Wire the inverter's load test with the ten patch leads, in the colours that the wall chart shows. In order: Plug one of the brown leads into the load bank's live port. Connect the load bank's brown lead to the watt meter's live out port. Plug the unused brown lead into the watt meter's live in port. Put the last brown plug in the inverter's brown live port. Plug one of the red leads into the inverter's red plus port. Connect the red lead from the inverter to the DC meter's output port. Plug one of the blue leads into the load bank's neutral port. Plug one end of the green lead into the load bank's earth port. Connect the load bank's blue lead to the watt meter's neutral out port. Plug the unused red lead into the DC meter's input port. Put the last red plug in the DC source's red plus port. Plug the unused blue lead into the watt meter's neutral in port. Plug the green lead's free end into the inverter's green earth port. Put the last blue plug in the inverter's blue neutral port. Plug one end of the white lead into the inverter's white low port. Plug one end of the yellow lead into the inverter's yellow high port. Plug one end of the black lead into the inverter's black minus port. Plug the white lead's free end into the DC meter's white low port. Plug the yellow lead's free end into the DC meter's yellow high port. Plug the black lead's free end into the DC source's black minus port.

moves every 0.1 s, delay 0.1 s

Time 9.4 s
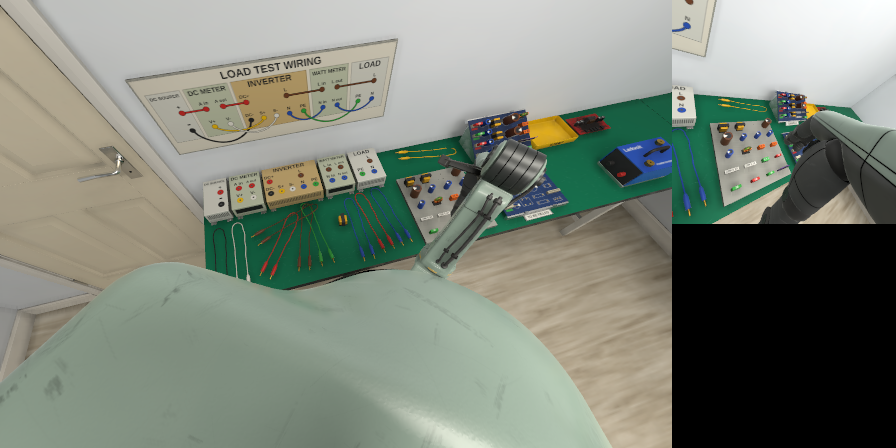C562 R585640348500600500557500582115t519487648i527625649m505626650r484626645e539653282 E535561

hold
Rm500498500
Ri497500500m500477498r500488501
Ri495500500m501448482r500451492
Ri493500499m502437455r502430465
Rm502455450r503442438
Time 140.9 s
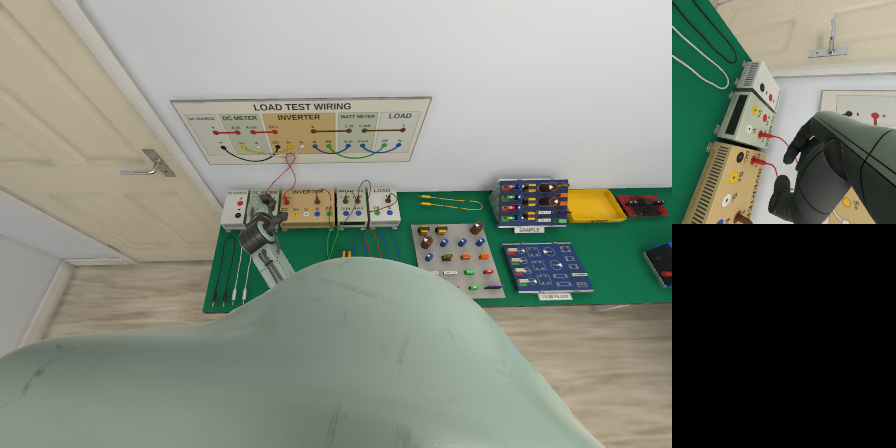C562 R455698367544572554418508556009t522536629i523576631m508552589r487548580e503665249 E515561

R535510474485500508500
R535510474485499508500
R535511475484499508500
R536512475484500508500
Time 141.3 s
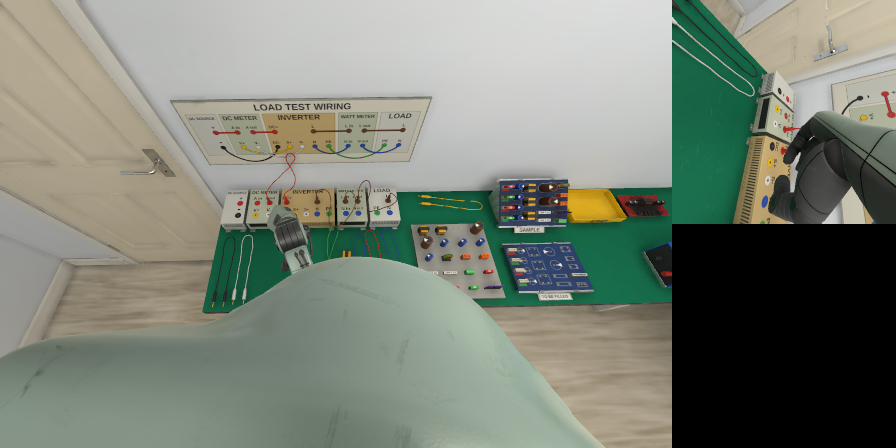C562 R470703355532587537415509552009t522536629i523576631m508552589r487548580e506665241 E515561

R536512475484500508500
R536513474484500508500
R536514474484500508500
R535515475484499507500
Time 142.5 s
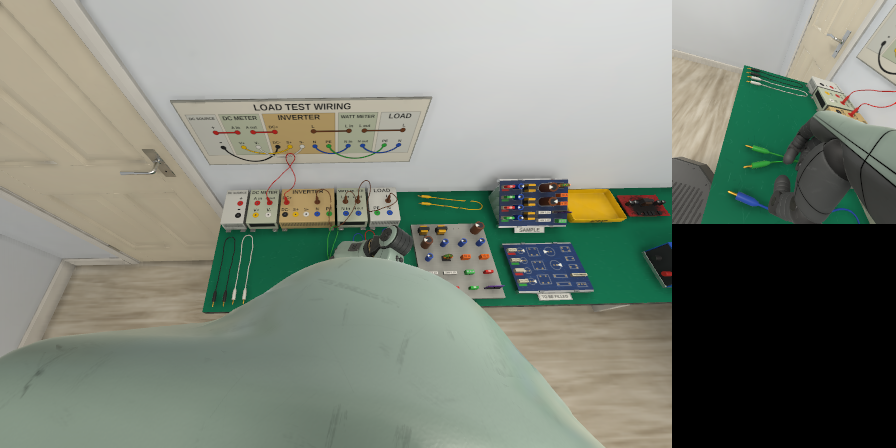C562 R512721319495597474410506542009t522536629i523576631m508552589r487548580e506665249 E515561

R511511491492499502500
R506506496496500501500
hold
hold
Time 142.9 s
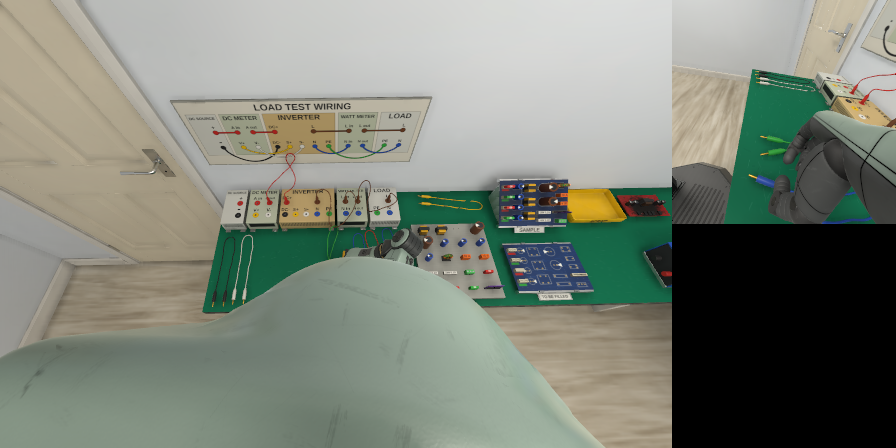C562 R516725315491594466409506541009t522536629i523576631m508552589r487548580e508665252 E515561

hold
R510506496500499499500
R520513492500498499500
R526518489499497500500
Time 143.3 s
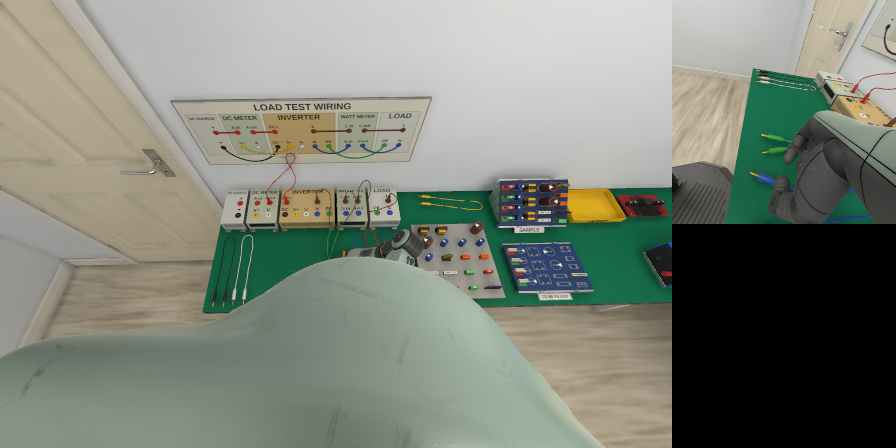C562 R519727314492594466409507540009t522536629i523576631m508552589r487548580e509665253 E515561

R527522488499496500500
R520524491500496499500
R512522495
R505518497500499499500
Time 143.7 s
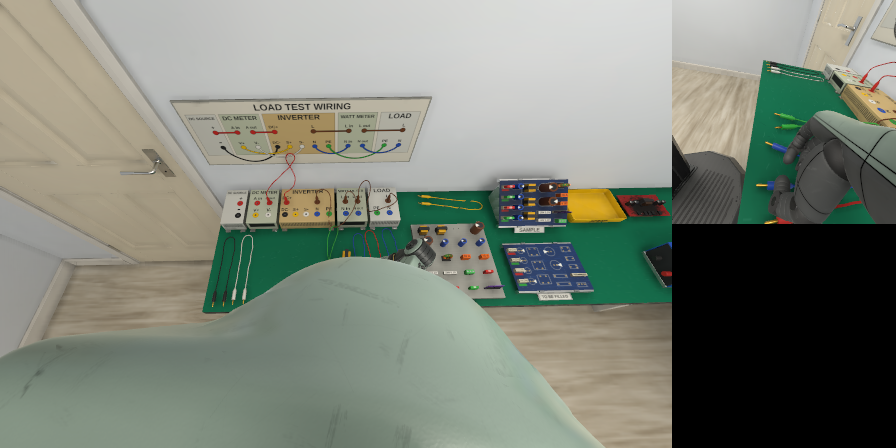C562 R529737309494594465407507535009t522536629i523576631m508552589r487548580e512665257 E515561

R501514499
R500509500
R500505501
R500503501
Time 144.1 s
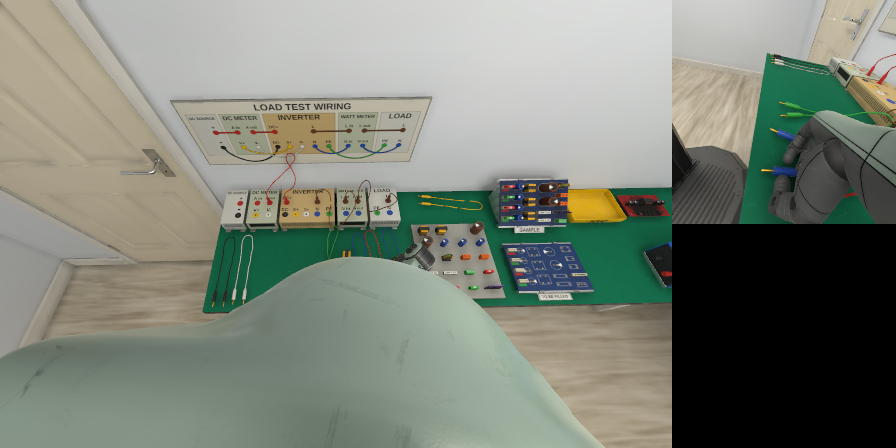C562 R530742309494594465407507535008t522536629i523576631m508552589r487548580e513664258 E515561

hold
hold
R501501500
hold
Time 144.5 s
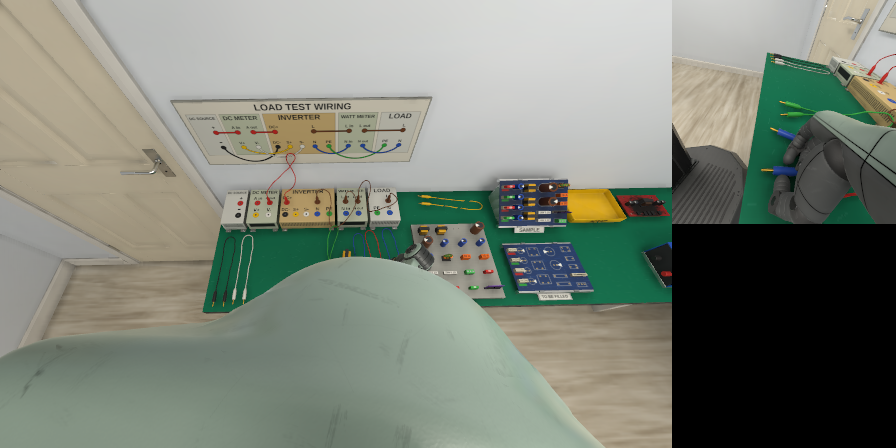C562 R530742309494594465406507535008t522536629i524576630m508552589r487548580e513664258 E515561

Rt500503500i500497501
Rt500505500i501495501
Ri501495500
Ri501495500
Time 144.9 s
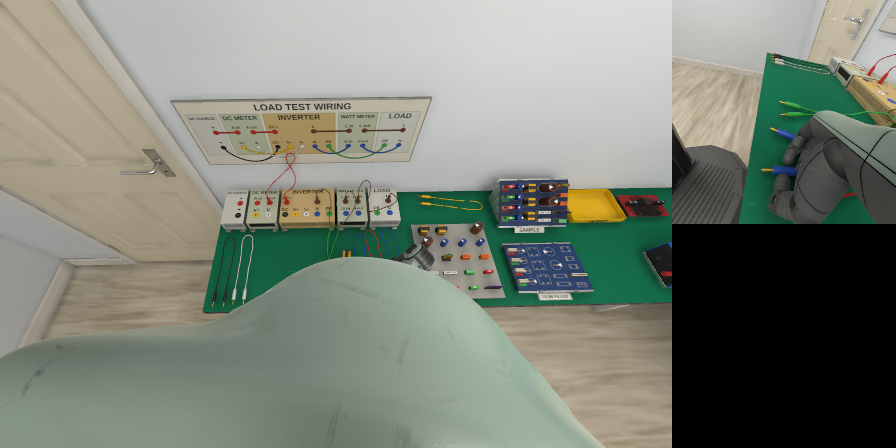C562 R530742309494594466407507535003t522540629i524572631m508552589r487548580e513664258 E515561

Rt500502500i500495500
Ri500495500
Rt500502498i500497499
Rt501511493i502490494m500500497r500501497
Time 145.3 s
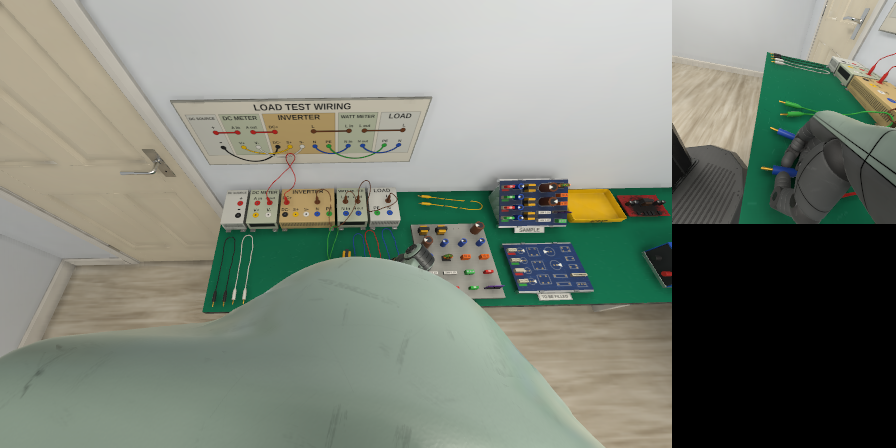C562 R530743309495594465407507535000t523541629i524568631m508552589r487548580e513664258 E515561

Rt502520488i504483488m500500496r500500496
Rt502516491i503486491m500500496
Rt501513495i503488494m500500496r500500497
Rt500509497i502491496m500500496r500500497
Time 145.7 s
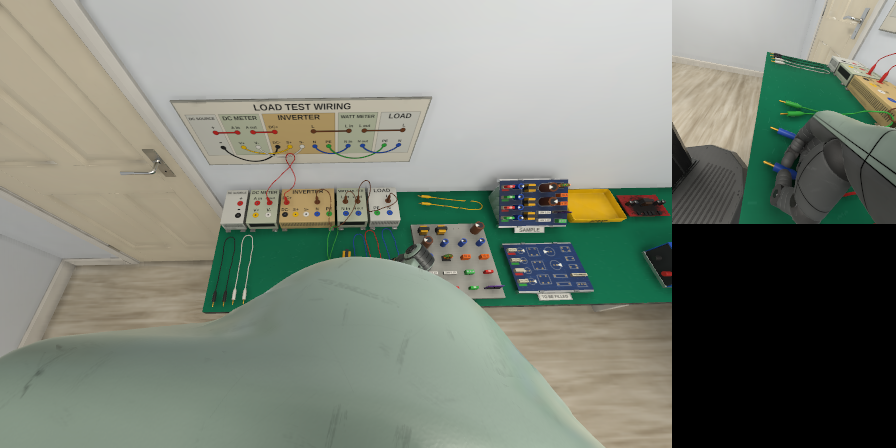C562 R530743309495594465407508535000t524544627i526567630m508552584r487548575e513664258 E515561

Rm500500496r500500497
Rt501512494i499489494m500500496r500501497
Rt501514492i501486492m500500496r500501497
Rt502516491i502484490m500500497r500501497
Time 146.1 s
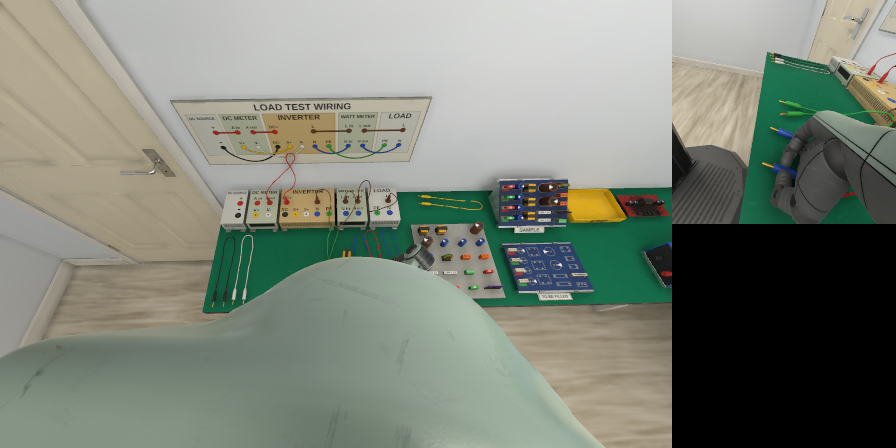C562 R530743309495594465407508535000t523544628i526567630m508553579r486549571e513664258 E515561

Rt502514493i502486492m500501497r500501497
Rt502516491i501485490
Rt502513493i503487492m500501498r500501498
Rt501510495i502490494m500501499r500501498
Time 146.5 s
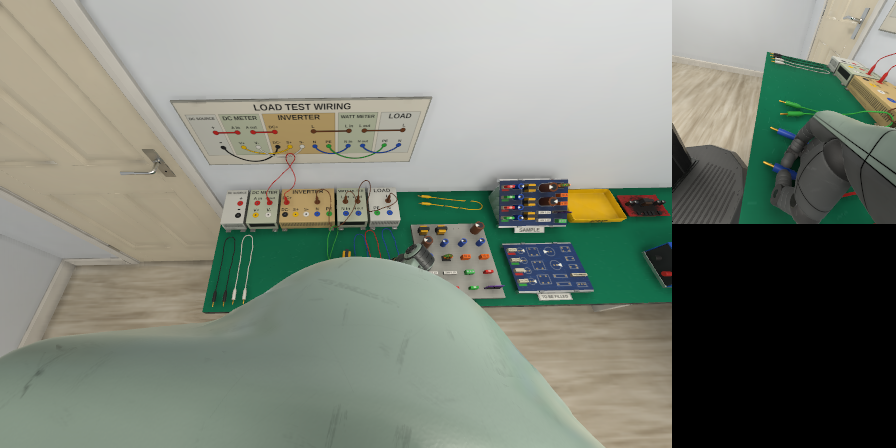C562 R530743309495594465407508535000t523544628i525566630m508553576r486550568e513664258 E515561

R500496500501500499500t501509496i502491495r500502499
R501488500502500499500
R504479500504501498500
R508472499507501496500
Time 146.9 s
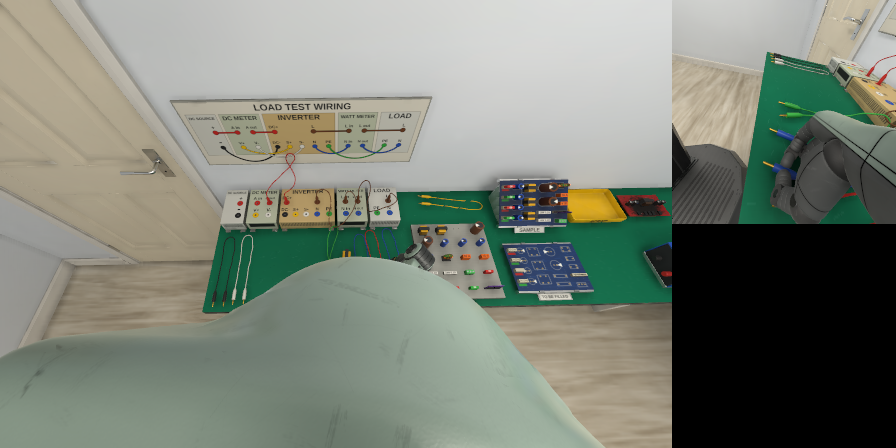C562 R530739309496595468407508535000t523544628i525567631m508554575r486552567e511665255 E515561

R512465499511502493500t501510495i502490494
R516460500513503492500t501512494i502488492m500500501
R520458500514503492500t501514492i502486490
R524458501515502491500t501517491i502484489
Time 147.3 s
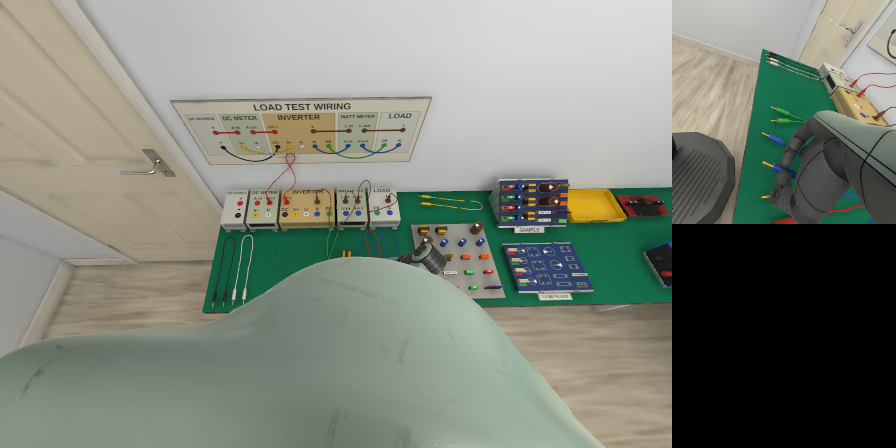C562 R537723310505599486409511541000t523544628i526566630m508554576r486552567e505665247 E515561

R529462501515502491500t502519490i503482488
R533468501514503491500t503521488i504480486
R538477504514503491500
R542486508515503491500
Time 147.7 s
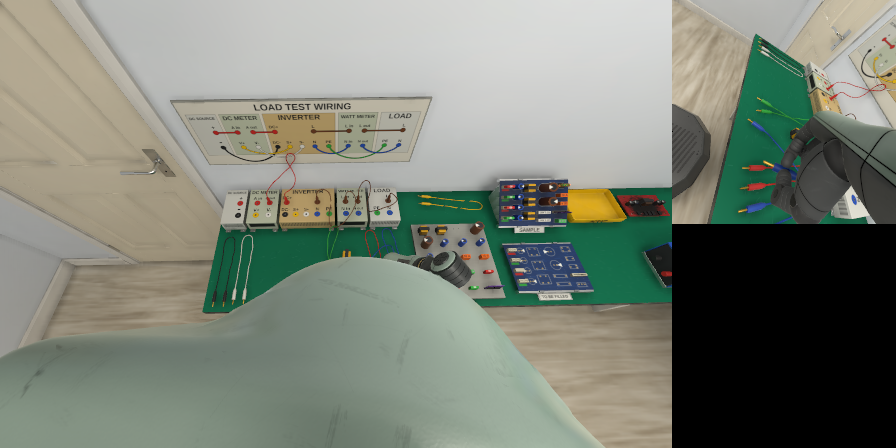C562 R551707312518598508413513547000t523544628i525567631m508554576r486552567e504665246 E515561

R535492519515503491500
R522495533515503491500
R510495543515503490500
R502495546515503490500
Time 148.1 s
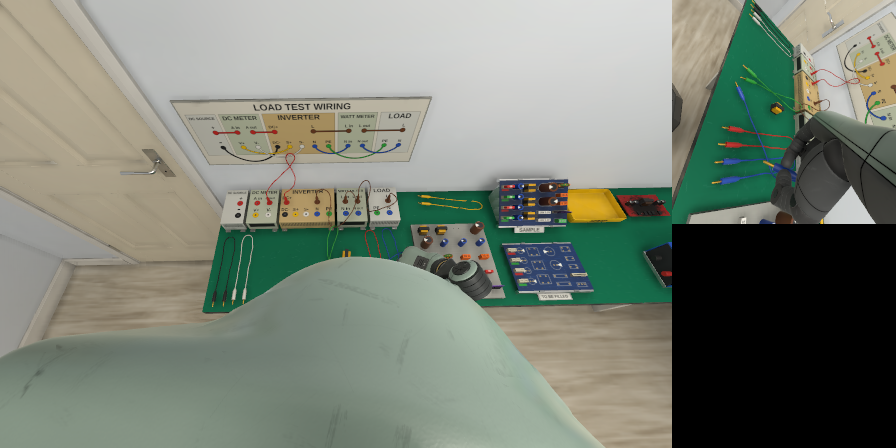C562 R565703326534589531417512555000t523544628i525567631m508554576r486552567e505665247 E515561

R496495546516502491500
R492494546516502491500
R490494545516503491500
R490494545517503491500
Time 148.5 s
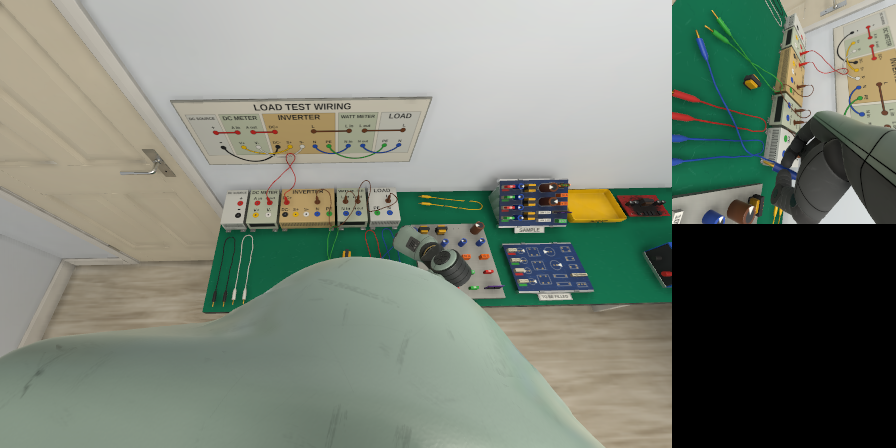C562 R563699347547575548421510561000t523544628i525567631m508554576r486552567e503665245 E515561

R489494546517502491500
R489494545517502491500
R489493545517502491500
R489492545516502491500
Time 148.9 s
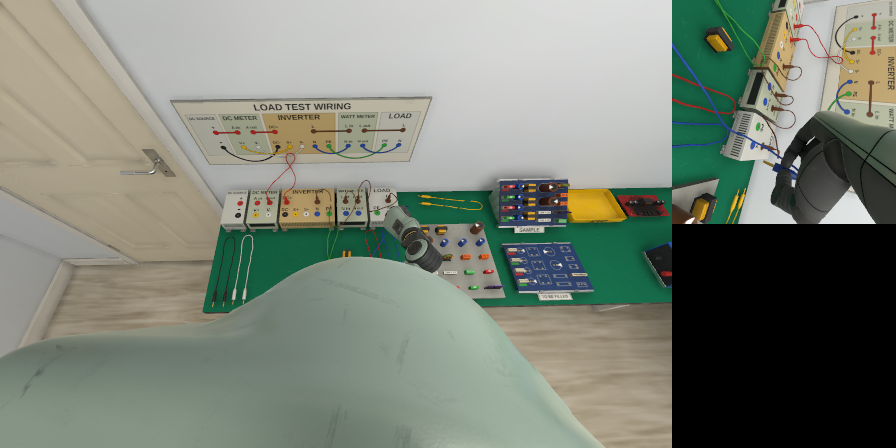C562 R560696365557557560425506566000t523544628i525567631m508554576r486552567e503665244 E515561

R489492544515502491500
R490492542514502492500
R492498532511501494500
R494506520506501497500
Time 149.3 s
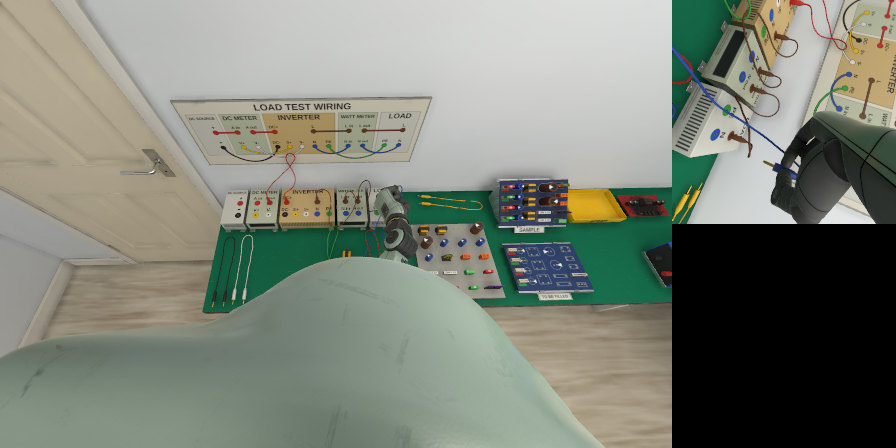C562 R557692384565536567428501569000t523544628i525567631m508554576r486552567e506665250 E515561

R496508509503500499500
R498503503
Rt502518490i504481487
Rt501514493i503485490m500500498r500500499
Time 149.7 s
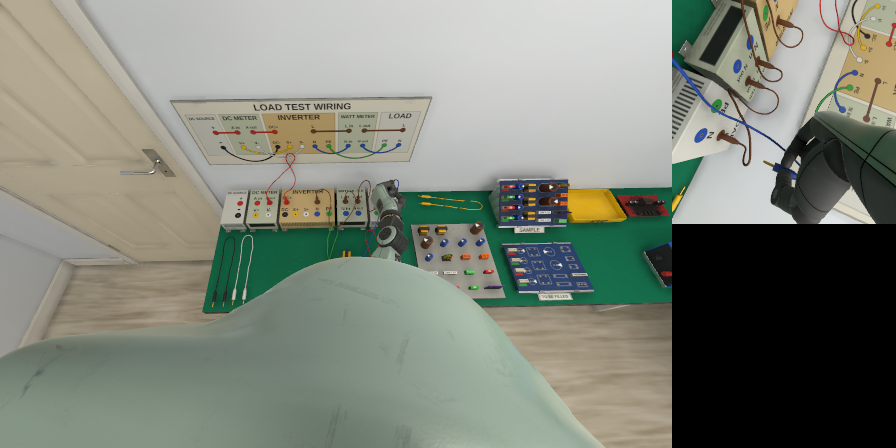C562 R556694388566532568428500569000t523544628i525567631m508554576r486552567e506665251 E515561

Rt501510495i502489492
Rt501508497i502490494
R500503500e500503500
R500510500m500500501r500500501e500510500
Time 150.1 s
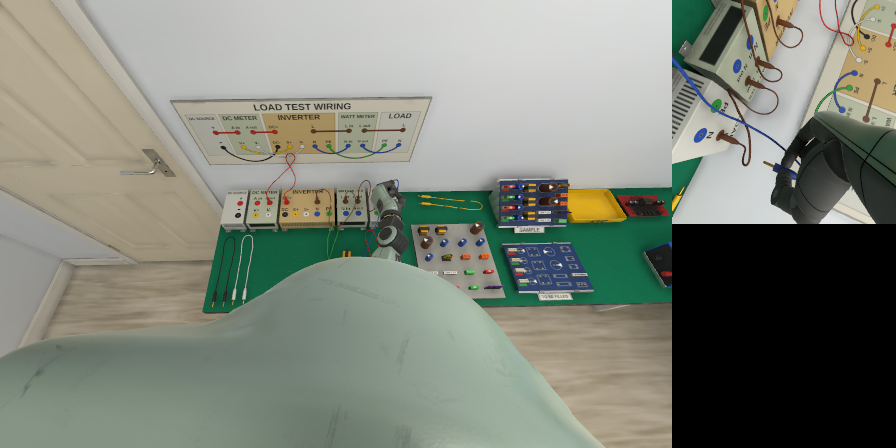C562 R556694388566532568428500569000t523544628i525567631m508554574r486552566e506666251 E515561

R500518500e500517500
R500523500e500520500
R500525500e500520500
R500522500e500520500
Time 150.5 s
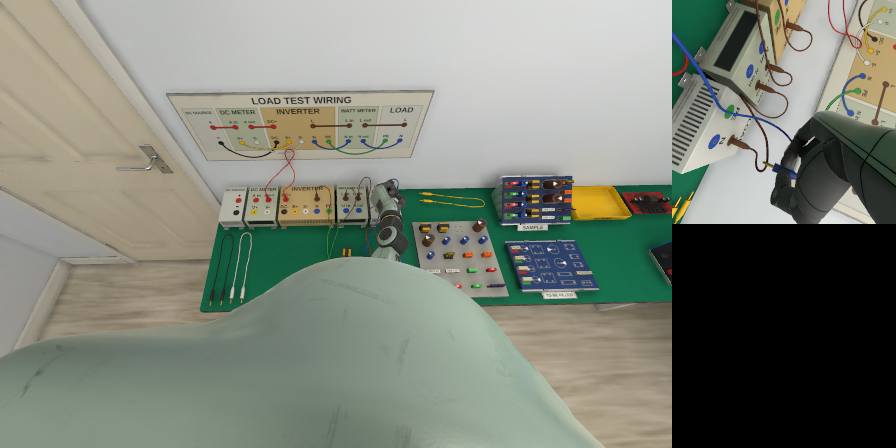C562 R556695388566532568428500569000t523544629i525567631m508554575r486552567e507666251 E515561

R500515500e500520500
R500507500e500515500
R500502500
hold
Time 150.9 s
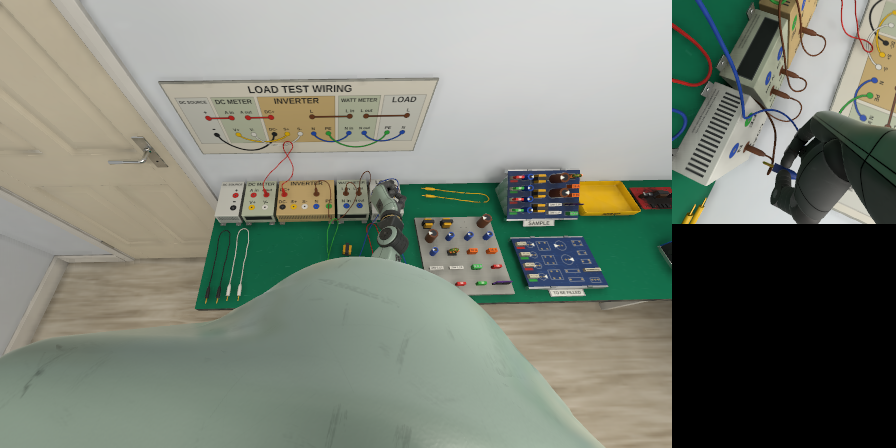C562 R556693388566532568428500569000t523544629i525566631m508554575r486552567e506665251 E515561

hold
hold
hold
hold
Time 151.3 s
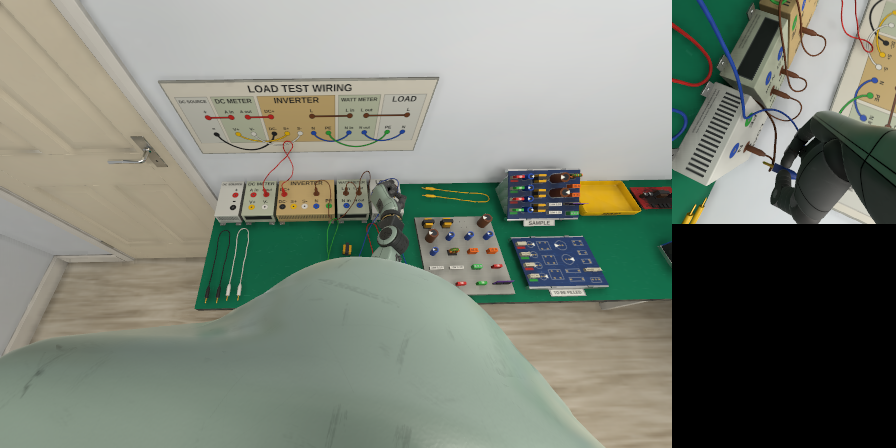C562 R556694388566532568428500569000t523544629i525566631m508554575r486552567e507665251 E515561

R500509500
R501517500501501500500
R501520500502501501500
R501519500
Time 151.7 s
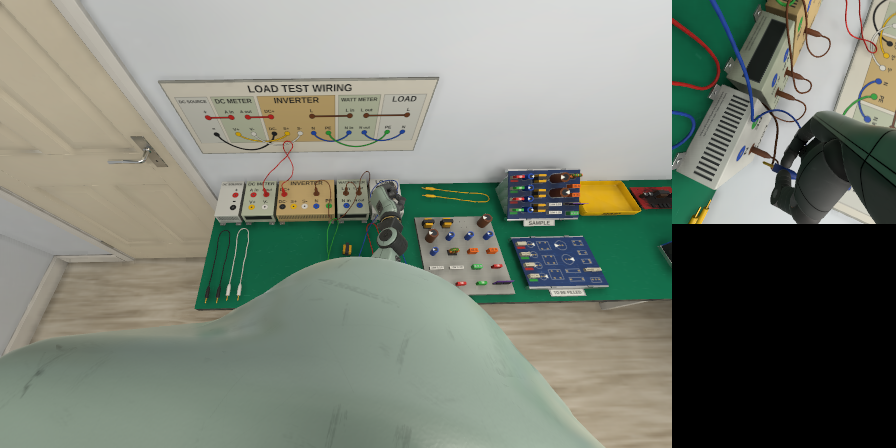C562 R556700388566531568428498570000t523544629i525566631m508554575r486552567e507665251 E515561

R501515500
R500510500
R499507500
R499505500
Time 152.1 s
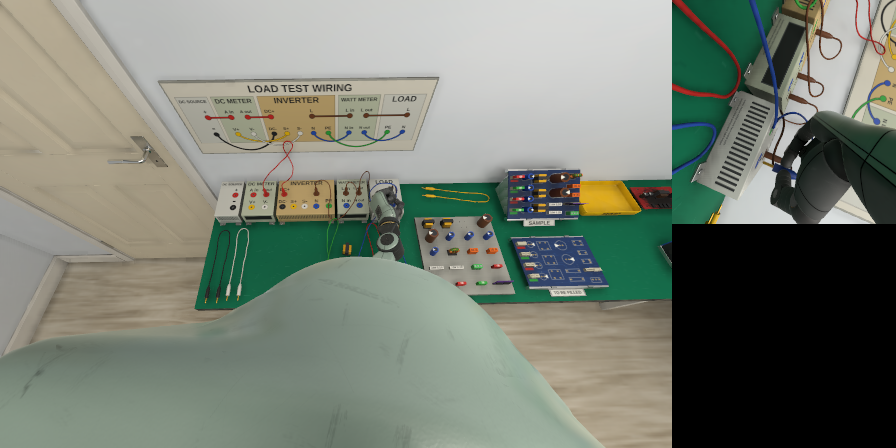C562 R556704388566531568429498570000t523544629i525566631m508554575r486552567e507665252 E515561

R500504500
R500503500t501511495
R500503500
R500503500
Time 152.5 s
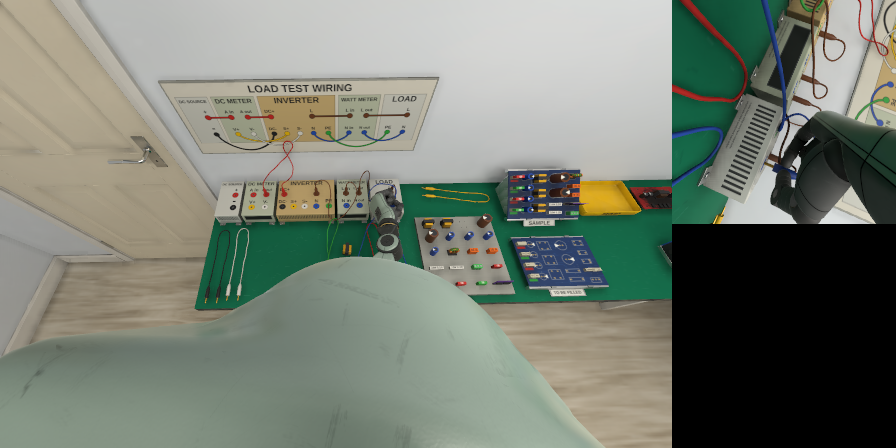C562 R556706388566531568429498570000t523544629i525567631m508554575r486552567e507665253 E515561

R500502500
Rt501513493i502487493m500500501
Rt501515492i502485491
Rt502517491i503483490
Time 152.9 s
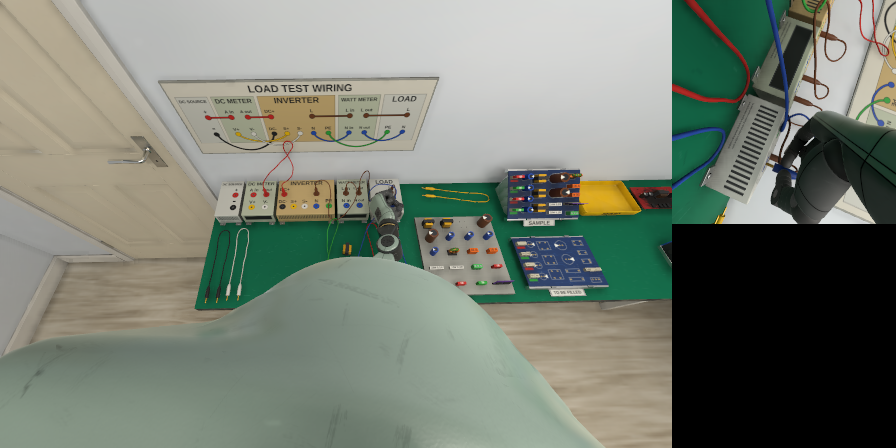C562 R556706388566531568429498570000t523544628i526567631m508554576r486552567e507665253 E515561

Rt503519489i503481488
Rt503522487i503479486
Rt503523486i504478484
hold
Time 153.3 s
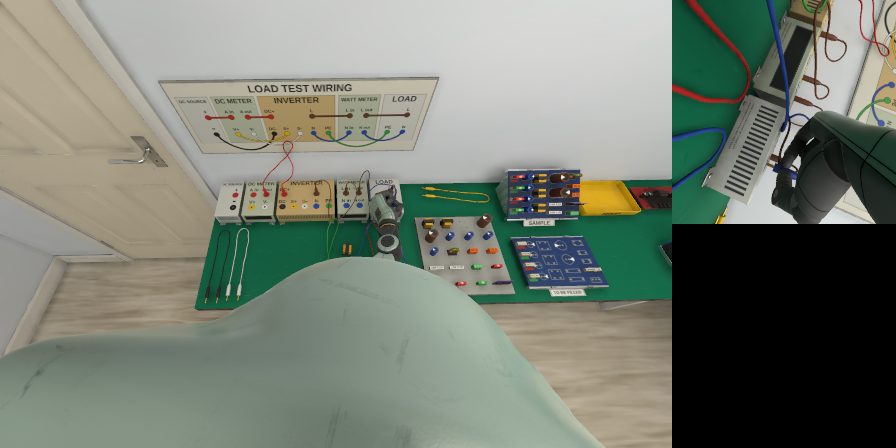C562 R556707388566531568429498570000t522544629i525567631m508554576r486552567e507665253 E515561

Rt504521488i505479486m500500499
R500502500t503521487
Rt504524485i505476483
R500503499t504527483i506474481
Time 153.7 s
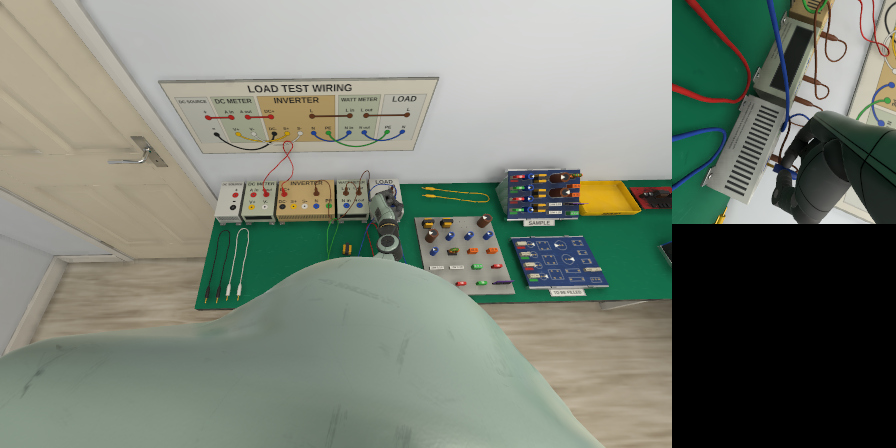C562 R556707388566531568428498570000t522544629i525567631m508554575r486552567e507665253 E515561

R501505499
R501507499500501500500m500500501
R501508499
R501508499
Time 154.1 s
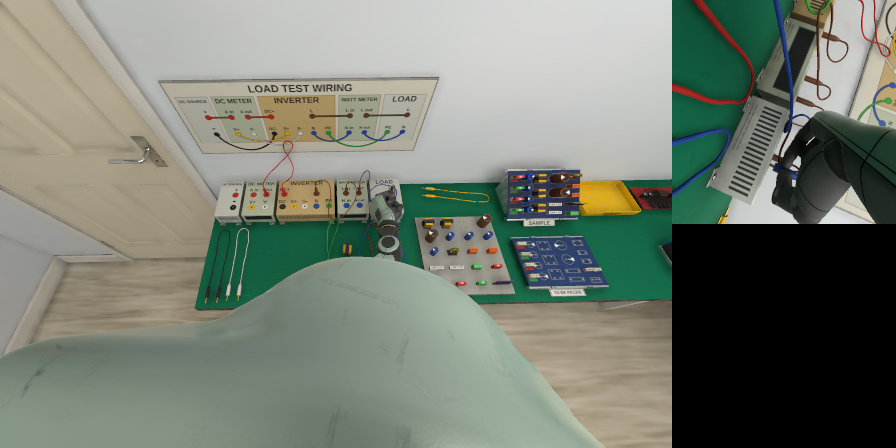C562 R556708388566531568429497570000t522545629i525567632m508554575r486552567e508665253 E515561

R501510499
R501512498
R502513498
R502510499
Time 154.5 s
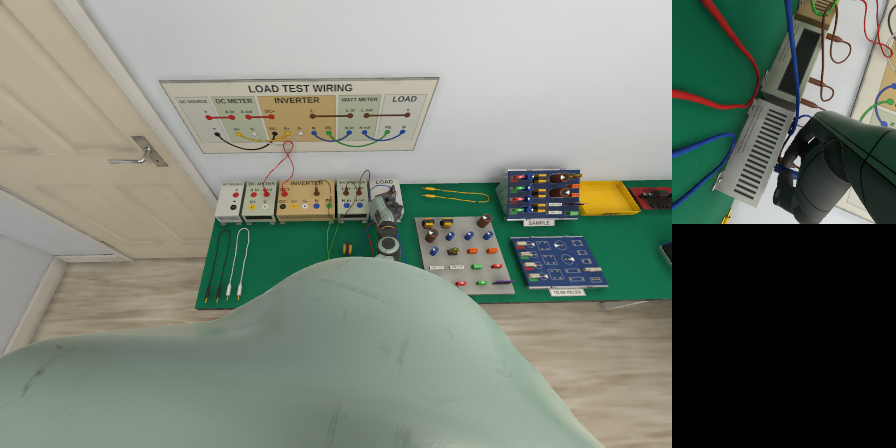C562 R557710388566531568429497570000t521545629i524567632m508554576r486552567e508665254 E515561

hold
hold
R501505499
R500501500500500500500t505519488i505480486m500499502r500499502
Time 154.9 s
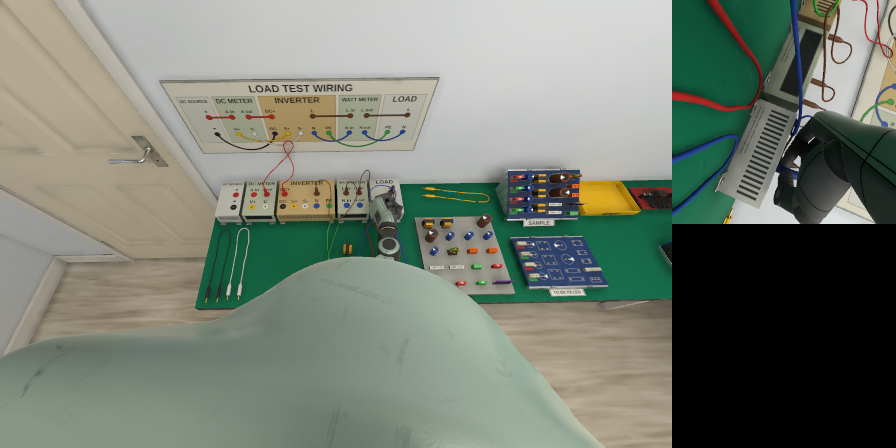C562 R557710388566531568429497570000t520545629i524567632m508554576r486552567e508665254 E515561

R500500500t503504496i501496494m500499507r500497507
R500500500t502491501i499509498m500497510r500499508
Rt502488502i499512499m500499507r500497508
Rt501487503i499512501r500499506
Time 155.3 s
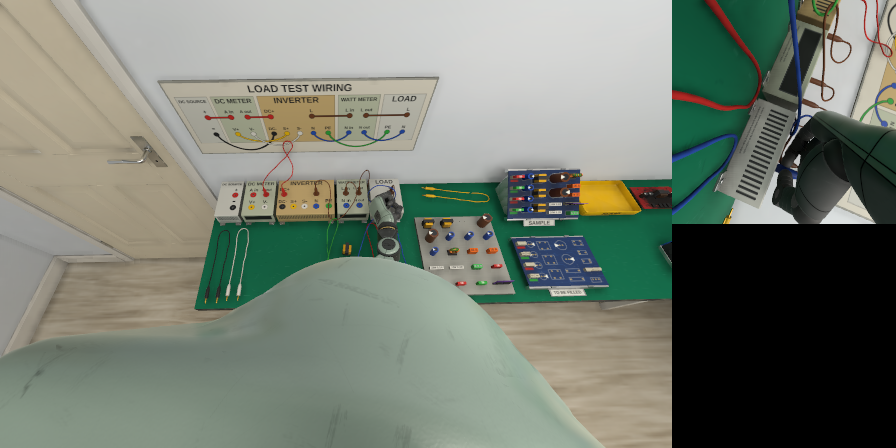C562 R556710388566531568429496570001t522541628i524572629m508552584r486550575e507665253 E515561

Rt500495500i499507501m500501504r500499504
Ri500501500
R498499498
R495497495t500501499i500498500
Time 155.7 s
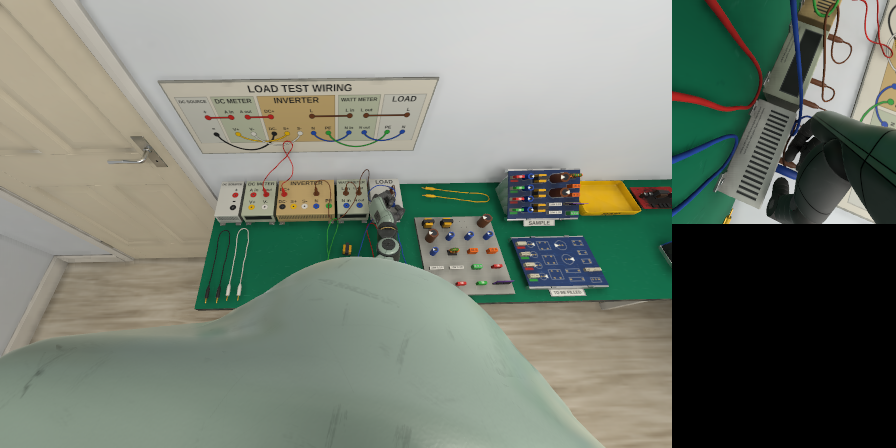C562 R556710387566531568429497570013t522533629i523580630m508552589r487549580e507665252 E515561

R491494491
R488490487
R488488488499500501500
R490487490497500502500
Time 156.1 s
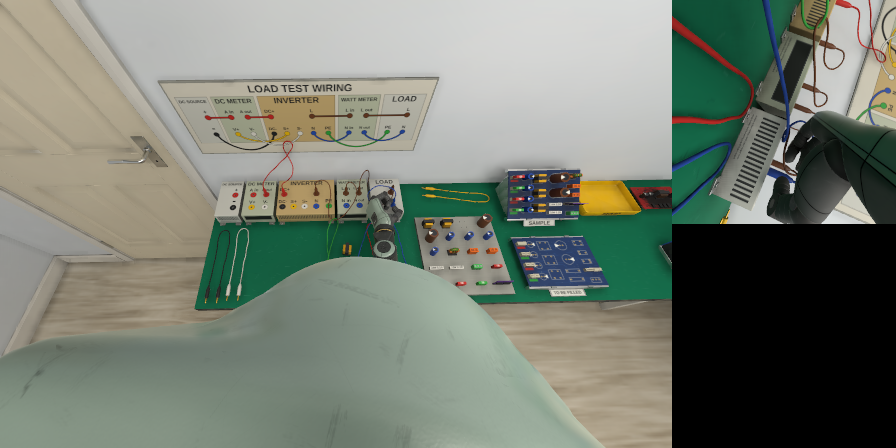C562 R551706383566532568429497570012t522534628i523579631m508553589r487549580e504665246 E515561

R491487491496500503500
R491487492496500504500
R491486491494500506500
R490485490492500508500
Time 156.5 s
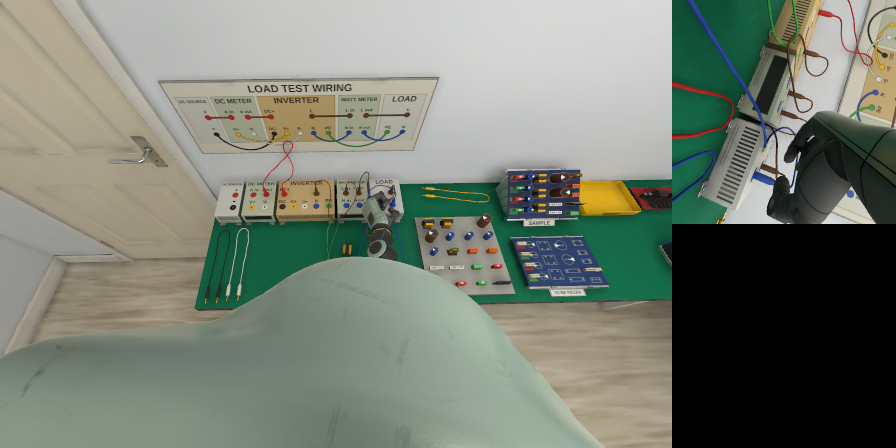C562 R547701379564539566429497570012t522534628i523579631m508553589r487549580e502665241 E515561

R490485489490500510500
R488484486488500511500
R486485484487501512500
R484487482487501513500
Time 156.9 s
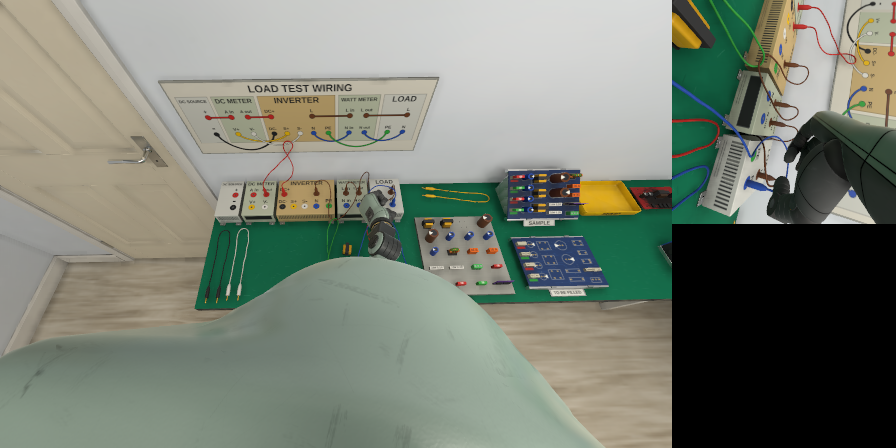C562 R541694372556561556430498571012t522534628i523579631m508553589r487549580e502665240 E515561

R483490482487500513500
R482493481487500512500
R481496481487500512500
R481499481486500513500
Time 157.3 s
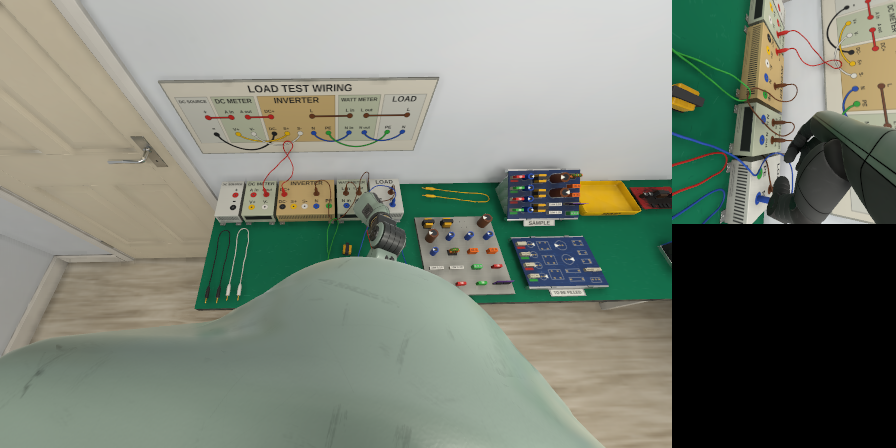C562 R533692362543580542431499572012t522534628i523579631m508553589r487549580e503665242 E515561

R481501481486499513500
R481503481487499513500
R481504481487500513500
R482506481486500513500
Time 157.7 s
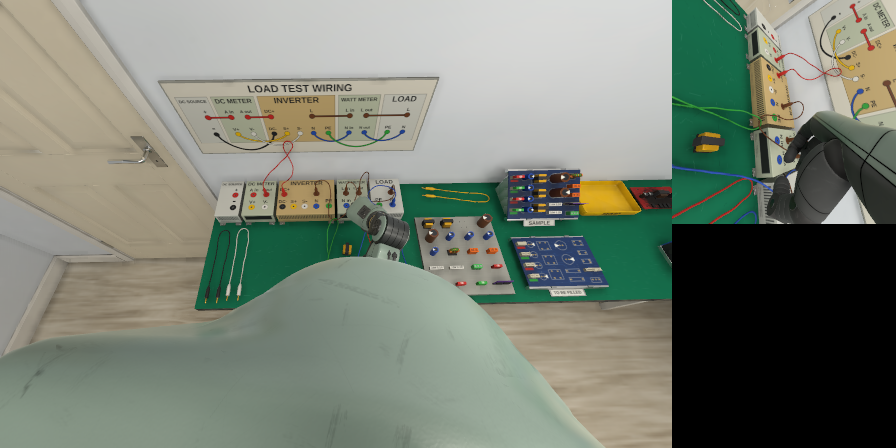C562 R525693354528592527430500572012t522534628i523579631m508553589r487549580e504665244 E515561

R481507482487499513500
R482508482487499513500
R482510482486500513500
R482511482487500513500
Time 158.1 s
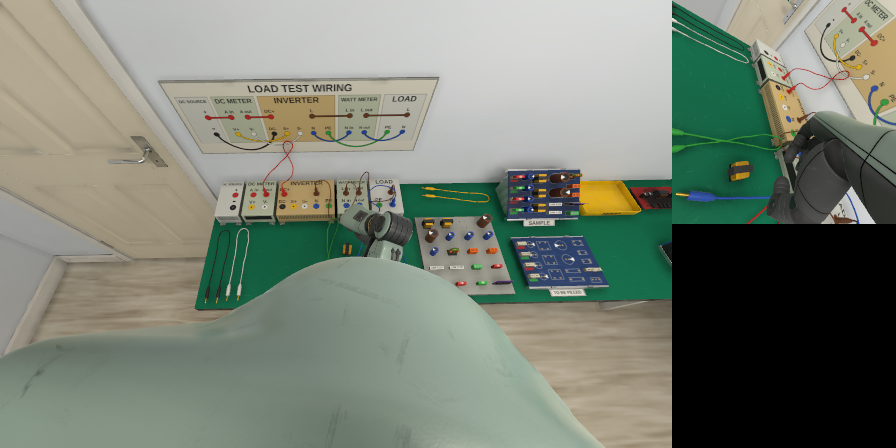C562 R515697343508600505430502572012t522534628i523579631m508553589r487549580e505665247 E515561

R482512481487500513500
R483512482487500513500
R484513483487499512500
R484515483487499512500
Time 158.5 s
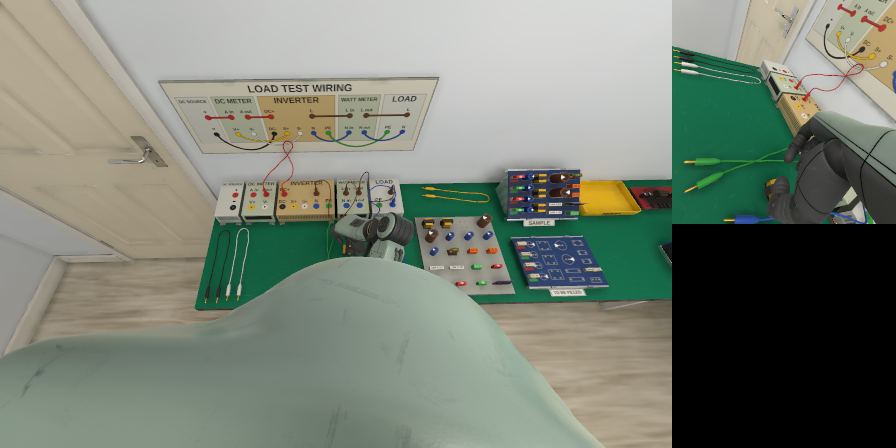C562 R506703334489598485430503571012t522534628i523579631m508553589r487549580e505665248 E515561

R485515484487500512500
R488514486489501510500
R492512490492500508500
R494511493494500506500
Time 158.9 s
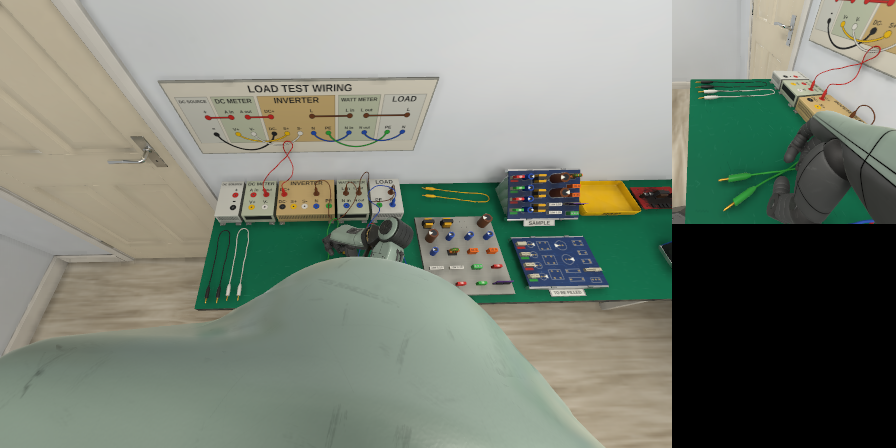C562 R500708328475592470429504571012t522534628i523579631m508553589r487549580e506665249 E515561

R497508496496500504500
R499504499
hold
hold
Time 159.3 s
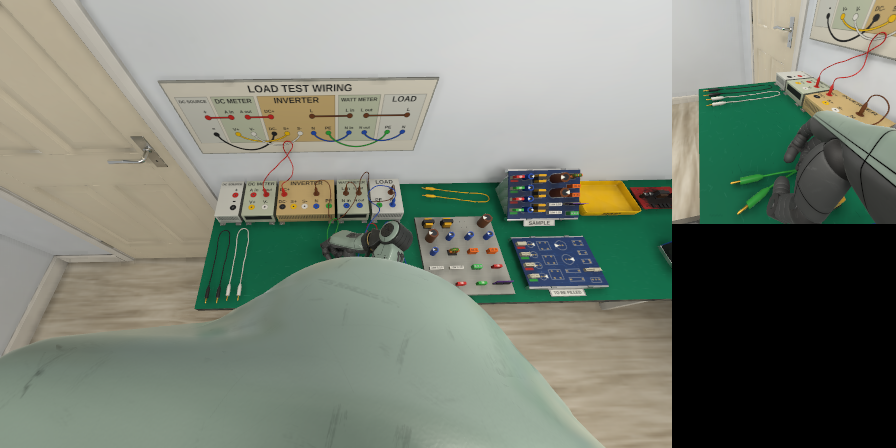C562 R499711326470589465429503570012t522534628i523579631m508553589r487549580e506665249 E515561

R492505492
R484511484499501499500
R480517479
R480521478499500499500
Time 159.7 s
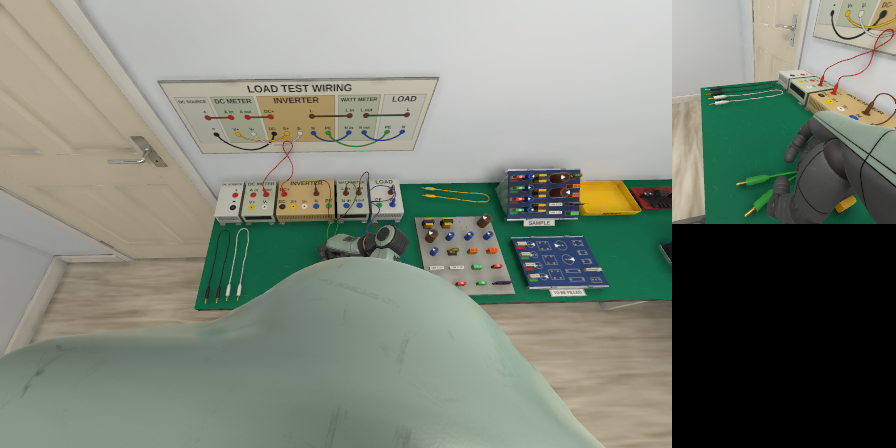C562 R494714321471589465430505571012t522534628i523579631m508553589r487549580e503665242 E515561

R485523484499500498500
R491522491
R496518497
R499514499
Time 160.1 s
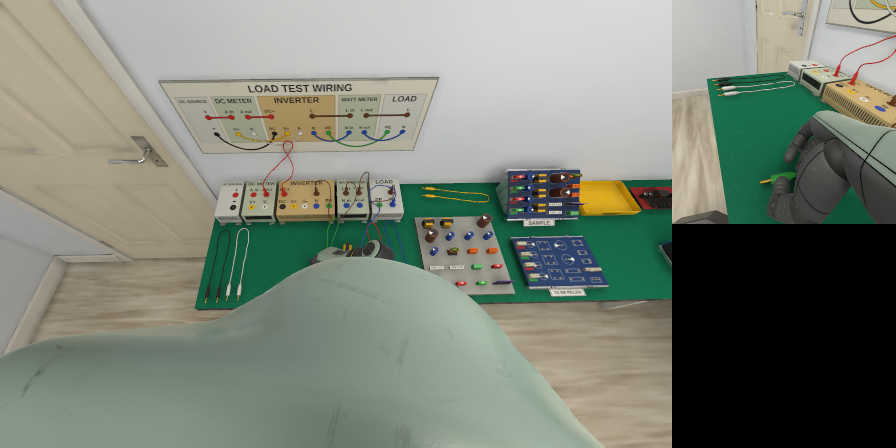C562 R489724315473589464430507571012t522534628i523579631m508553589r487549580e501665237 E515561

R500509500
R500505500
R498503500
R495501501501500501500
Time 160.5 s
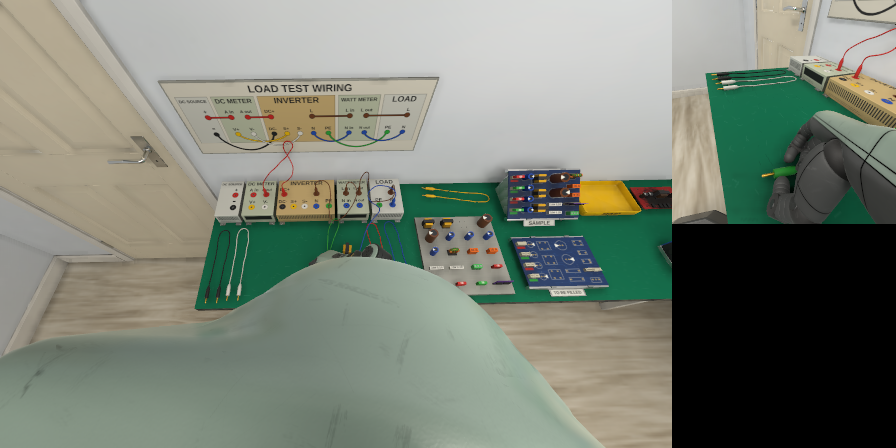C562 R488728316472589464430507571012t522534628i523578630m508553589r487549580e501665237 E515561

R493501500501500502500
R494501500501500502500
R496501500501500501500
R499501500
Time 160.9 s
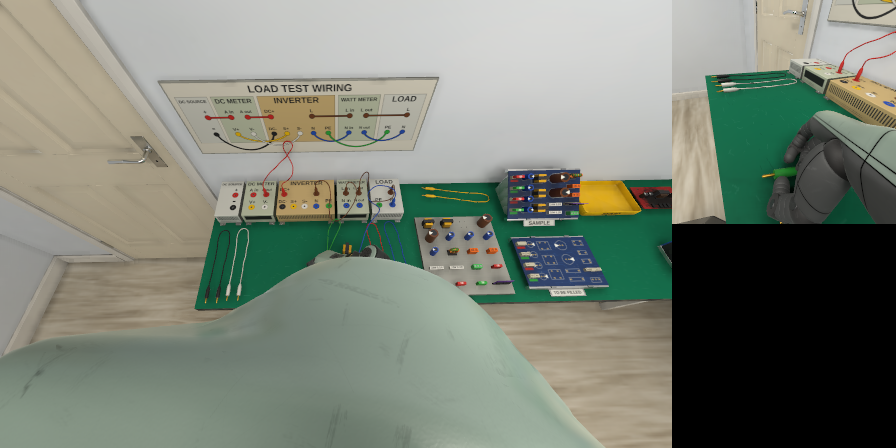C562 R486728316470589466430504571012t522534628i523578630m508553589r487549580e501665236 E515561

R503501500i500501501
R505501499
R504501499
hold
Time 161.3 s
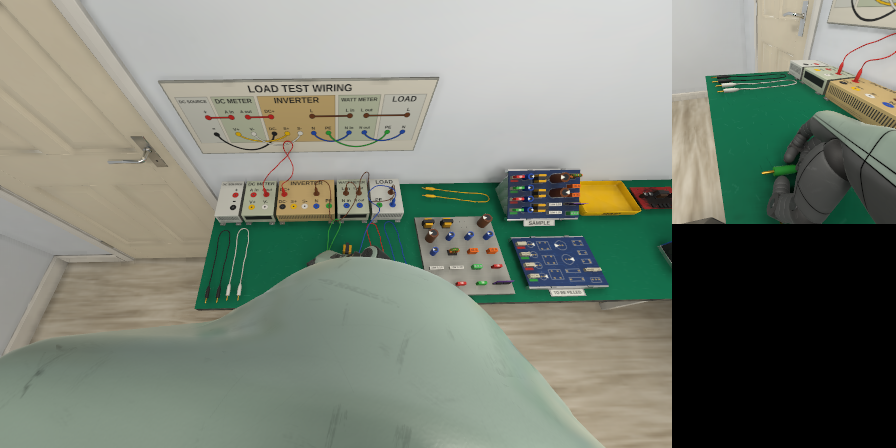C562 R487728316470589466430503571012t522534628i524579631m508553589r486549580e501665237 E515561

hold
R501501500
Rt500502500i500498500
Rt500505500i500495500
